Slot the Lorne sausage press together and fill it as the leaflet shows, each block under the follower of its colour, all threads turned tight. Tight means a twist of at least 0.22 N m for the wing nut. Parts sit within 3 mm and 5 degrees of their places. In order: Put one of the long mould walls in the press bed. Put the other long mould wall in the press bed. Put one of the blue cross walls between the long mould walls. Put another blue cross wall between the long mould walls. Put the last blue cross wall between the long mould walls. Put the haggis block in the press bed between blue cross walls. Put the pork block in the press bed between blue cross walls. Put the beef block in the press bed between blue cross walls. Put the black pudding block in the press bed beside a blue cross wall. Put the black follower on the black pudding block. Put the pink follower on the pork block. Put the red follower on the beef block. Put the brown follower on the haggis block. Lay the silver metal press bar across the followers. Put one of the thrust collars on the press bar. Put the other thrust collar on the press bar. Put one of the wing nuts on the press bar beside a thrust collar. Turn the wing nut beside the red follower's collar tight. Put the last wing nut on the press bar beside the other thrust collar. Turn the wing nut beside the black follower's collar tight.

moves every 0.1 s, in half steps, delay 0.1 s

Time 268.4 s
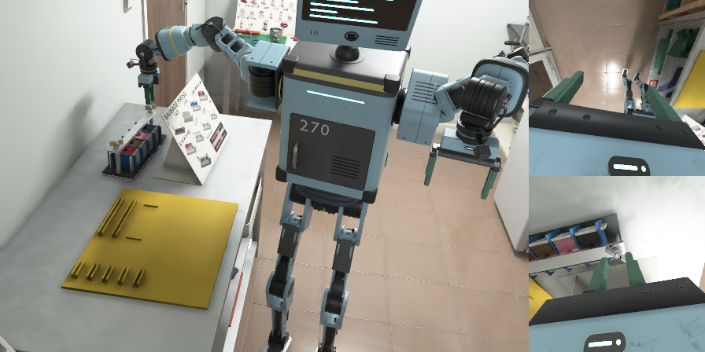C533 R406744754500600500513500599030e473661730 L614661493500600499406500535110e658616556

R500502500498440499500
R500500500500480500500
hold
R500500500
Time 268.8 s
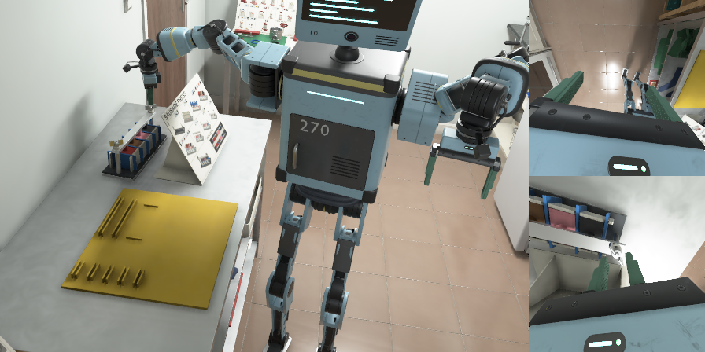C533 R406744754500600500476500597030e474664731 L614661493500600499406500535110e658616556

R500504500
R500516500500502500500
R500528500500504500500
R500532500
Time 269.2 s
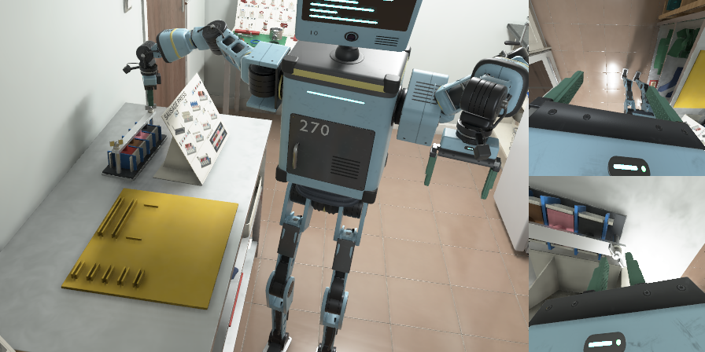C533 R406747754500600500477500597030e474665731 L614661493500600499406500535110e658616556

R500528500
R499516497
hold
hold
